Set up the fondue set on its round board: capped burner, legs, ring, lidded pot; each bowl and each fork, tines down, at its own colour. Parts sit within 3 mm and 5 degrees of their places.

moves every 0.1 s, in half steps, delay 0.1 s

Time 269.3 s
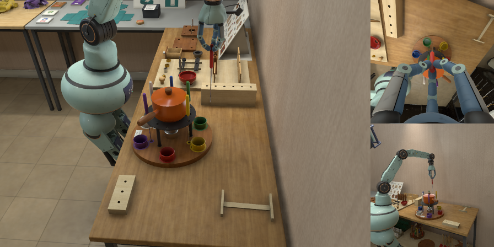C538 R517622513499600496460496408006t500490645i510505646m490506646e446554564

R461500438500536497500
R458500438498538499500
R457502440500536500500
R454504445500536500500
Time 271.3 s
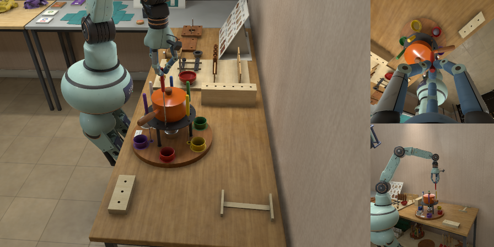C538 R475627485499600499402499483006t500490645i510505646m490506646e430549557

R506504495
R505504496t501521487i473485478m525483479
R503504500
R500510500
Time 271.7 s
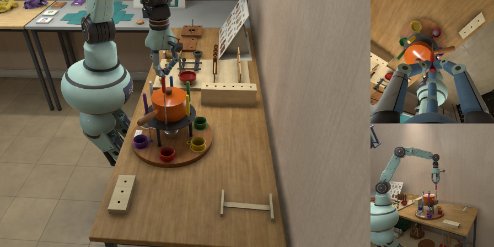C538 R476628484499600499402499483006t500490645i509505645m490506646e431550556

R500514500
R500510500501500498500
hold
hold
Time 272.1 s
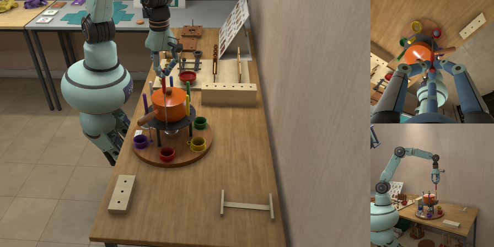C538 R476629484500600499402499483006t500489645i509505645m490506645e431550556

R500502500
R500494500
R500494500
hold
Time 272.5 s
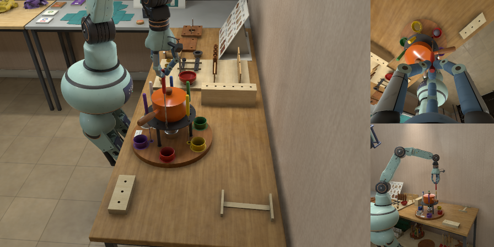C538 R476628484499600500402499483006t500489645i509505645m490506646e431550556

R500498500
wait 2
R502500501
R503498502
R502500501
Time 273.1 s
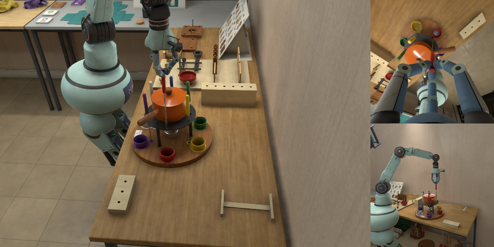C538 R476628484499600500402499483006t500489645i509505645m490506646e431550556

R500504500
R500510500
R500514500
R500512500
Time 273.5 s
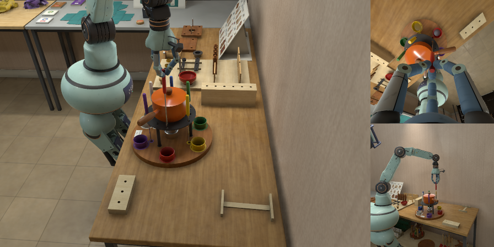C538 R476629484499600500402499483006t500489645i509505645m490506646e431550556

hold
hold
hold
R500514500
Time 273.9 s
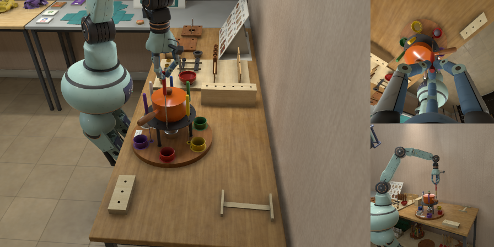C538 R476630484499600500402499483006t500489645i509505645m490506646e431550556

R499530502
R499540502
R500546500t501521486i474485479m526485479
R500550500
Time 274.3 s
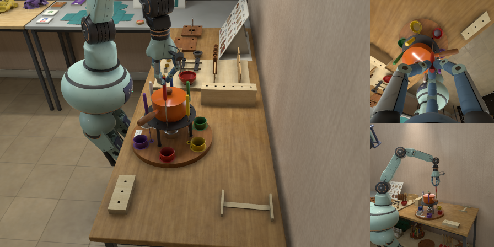C538 R476637484499600500402499483006t500489645i509505645m490506646e432551555

R498554499
R498554499
R500550500
R500544500
